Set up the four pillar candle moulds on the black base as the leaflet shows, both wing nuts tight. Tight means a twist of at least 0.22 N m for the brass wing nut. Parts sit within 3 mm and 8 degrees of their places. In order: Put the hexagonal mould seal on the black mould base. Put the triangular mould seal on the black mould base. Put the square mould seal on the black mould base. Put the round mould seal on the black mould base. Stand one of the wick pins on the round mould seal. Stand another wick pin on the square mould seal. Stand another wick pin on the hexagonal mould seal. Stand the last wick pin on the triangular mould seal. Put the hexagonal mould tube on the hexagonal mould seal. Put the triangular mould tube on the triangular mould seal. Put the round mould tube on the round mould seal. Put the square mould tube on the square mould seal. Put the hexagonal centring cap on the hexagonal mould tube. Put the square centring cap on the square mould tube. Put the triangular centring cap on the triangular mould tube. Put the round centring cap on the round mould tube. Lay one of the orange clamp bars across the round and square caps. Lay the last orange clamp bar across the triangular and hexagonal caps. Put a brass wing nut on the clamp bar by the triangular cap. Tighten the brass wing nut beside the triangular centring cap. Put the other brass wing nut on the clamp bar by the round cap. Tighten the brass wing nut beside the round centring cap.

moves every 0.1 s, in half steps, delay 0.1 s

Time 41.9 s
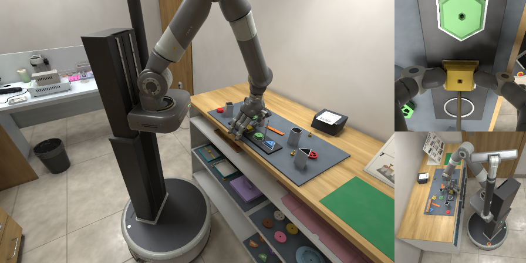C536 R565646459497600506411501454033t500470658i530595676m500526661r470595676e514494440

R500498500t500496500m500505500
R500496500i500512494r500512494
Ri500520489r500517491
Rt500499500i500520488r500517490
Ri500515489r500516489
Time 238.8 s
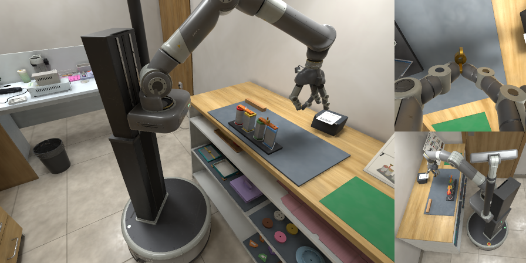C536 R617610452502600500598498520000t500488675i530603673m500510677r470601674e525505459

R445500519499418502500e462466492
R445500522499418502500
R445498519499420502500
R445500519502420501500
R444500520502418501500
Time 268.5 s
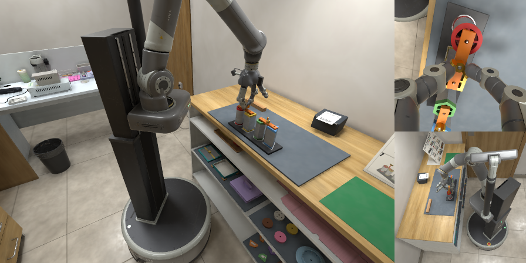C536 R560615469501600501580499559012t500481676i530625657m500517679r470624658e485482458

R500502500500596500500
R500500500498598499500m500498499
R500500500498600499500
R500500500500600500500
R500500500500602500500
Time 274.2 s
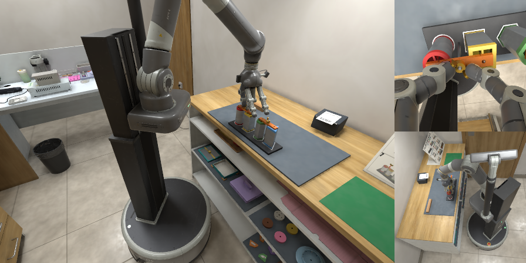C536 R560616469500600498530498405013t500481676i530625657m500517678r470624658e483484472

R500498497t500516494i500493506m500477490r500496503
R498498496t500522490m500468484r500493506
Ri500492506m500471485r500494505
R498500499500506500500t500521490i500492506m500472485r500495504
R499502502500514500500t500514494i500492506r500495504
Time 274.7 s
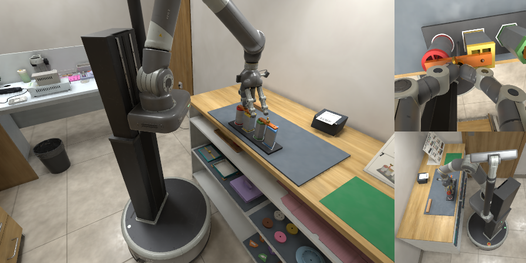C536 R559615468500600498530498405000t500490673i530617663m500507675r470615665e482484472

R499502502500530500500i500492505r500495503
R497502503500550500500i500492505
R497504503500566500500t500514493i500492505
R497504503500578500500i500492504r500503498e497516544
R497504503499584502500
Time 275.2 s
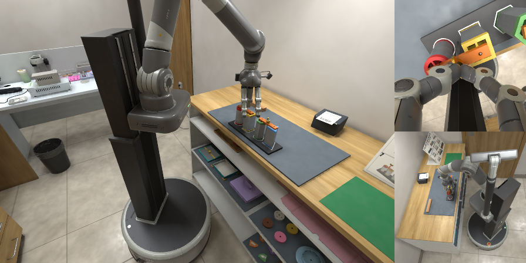C536 R559615468500600498494498400000t500490673i530605672m500507675r470603673e482485475

R499504504497586500500
R500504503498586499500i500495502
R500504503500586500500
R500504503499586502500
R500504503497588500500
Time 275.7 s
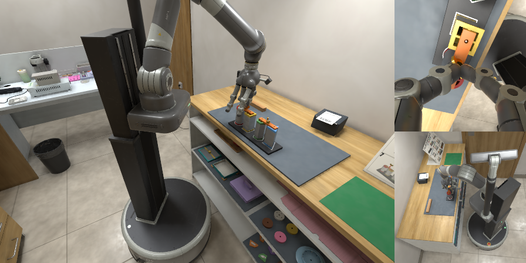C536 R559615469498600499424498435000t500490673i530596675m500507675r470604673e481491488

R500504503497588500500
R500504503497588500500
R502504501499584502500
R502504501500574500500
R503504500500558500500
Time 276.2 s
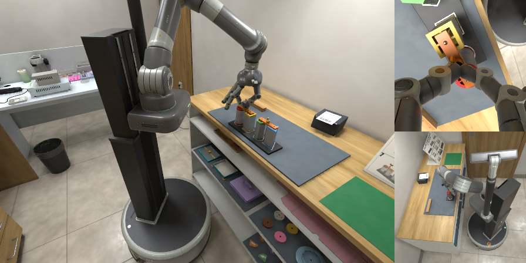C536 R559615469498600500401498510000t500489673i530595676m500508675r470604673e479501504

R501504498499540502500
R501504498499524502500
hold
hold
R501504496502484501500t500511495m500481490r500503498
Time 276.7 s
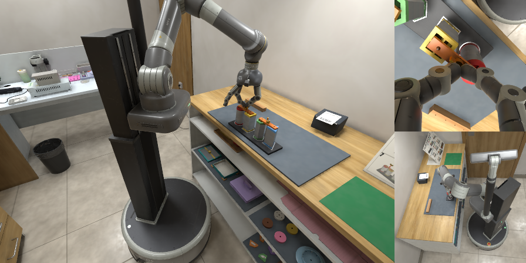C536 R559615470499600500408499540000t500489673i530595676m500509675r470604673e479507510

R502504494502466501500t500504498m500493497r500501499
R502504494499464502500t500499500m500501500r500501500
R501504496499468502500t500497500m500502500e505480475
R501504496500480500500t500495501m500503500r500502499
Rt500493501m500504500
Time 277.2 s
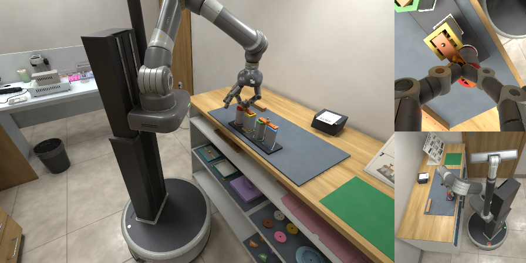C536 R559615469498600500401498514000t500490672i530595676m500510676r470603673e480502504

Rt500489503i500514493m500506501r500510493
Rt500488503i500520489m500506502r500510493
Rt500489503i500519488m500505502r500509493
Rt500496501i500515489r500510492
R499492502t500492501i500511492m500510501r500510492
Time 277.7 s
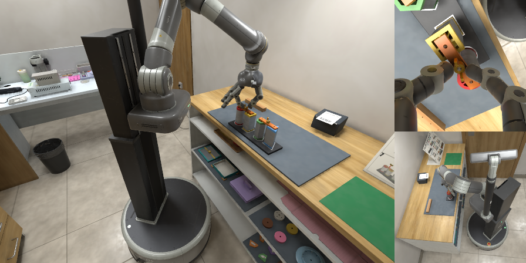C536 R559616469498600500401498512017t500477675i530613666m500518677r470614666e480501504

R500478500t500491500i500507494m500512500r500508493
R500460500i500504497m500510500r500504496
R500444500r500502498
R500436500r500505496
R500436500
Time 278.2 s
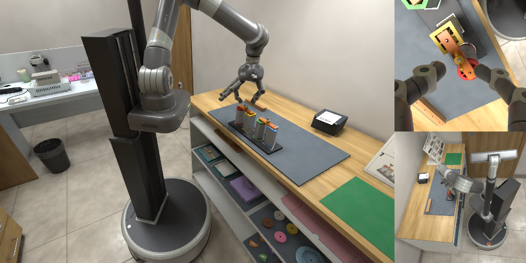C536 R559607469499600500401499512039t500468676i530625657m500530678r470620661e476498501

R500442500r500502498
R500454500
R502472501
R500490500
hold
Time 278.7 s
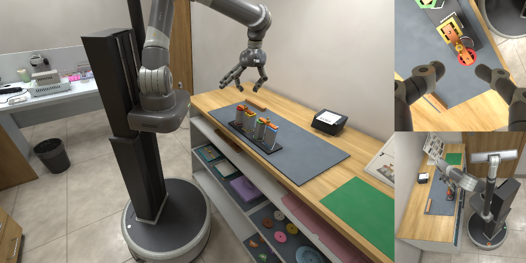C536 R559593469499600500401499512040t500467676i530625657m500530678r470624657e471495498

hold
hold
hold
hold
hold
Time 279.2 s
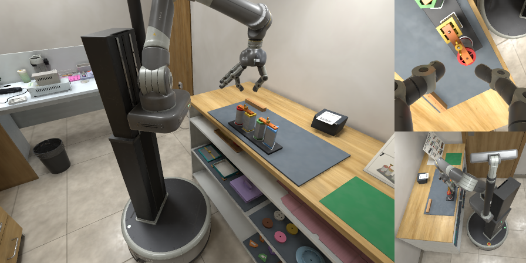C536 R559593469498600500401498512040t500467676i530625657m500530678r470624657e471495498

hold
hold
hold
hold
hold
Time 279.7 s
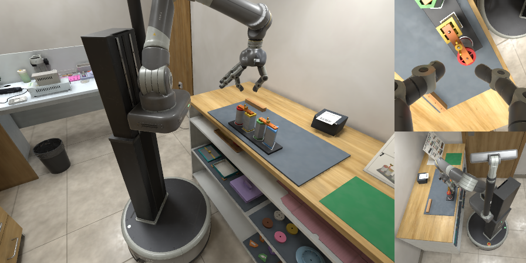C536 R559593469498600500401498512040t500467676i530625657m500530678r470624657e471495498

done
